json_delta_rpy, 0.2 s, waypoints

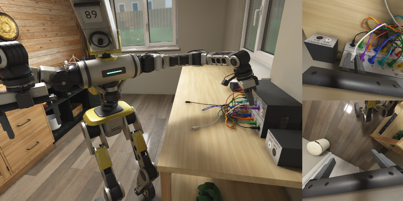R 314 -343 260, 0 0 -100, 0 100 0, 110. L 520 470 167, 25 23 -94, -69 73 0, 13. Base. Camera 881 -295 507, -78 49 -38, 56 83 -6

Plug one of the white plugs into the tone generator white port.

{"right": {"position": {"x": 0.1, "y": -0.1, "z": 0.2}}, "left": {"position": {"x": 0.3, "y": -0.2, "z": -0.2}, "rotation": {"roll": 0.0, "pitch": 0.0, "yaw": -0.2}, "grip": 0.00}}
